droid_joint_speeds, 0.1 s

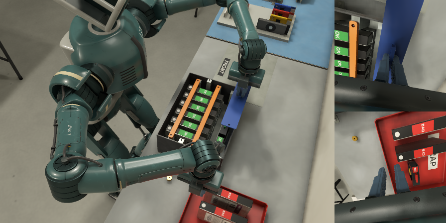R joints 123 55 -121 99 -72 85 129, 463 -303 189, -1 0 -100, 100 -1 -1, 18. L joints 104 29 -99 91 -78 88 -29, 485 109 174, 1 1 -100, 100 -1 1, 7. Torso joints 367. Base. Camera 514 -627 1017, -23 54 -81, 92 39 -1

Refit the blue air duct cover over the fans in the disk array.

[0.00, 0.00, 0.00, 0.00, 0.00, 0.00, 0.00, 0.83, -0.08, -0.70, 0.07, -0.27, 0.00, -0.05, 0.42, 1.00, 0.000, 0.000, 0.000, 0.00]
